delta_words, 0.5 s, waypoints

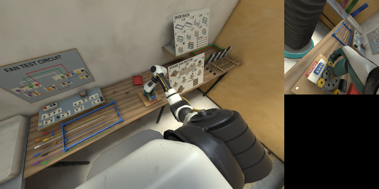R 58 659 455, 0 100 0, -81 0 -58, 15, tips 15 32 124, 24 62 126, 6 62 125, -10 40 57, -22 41 51. Base. Head -29 55. Camera 1553, 0 82 57, 100 0 0

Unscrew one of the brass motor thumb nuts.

R right 1 up 3 near 1 cw 42 open 9t500496500i500504500m500504500r500500501l500500501 B500500500
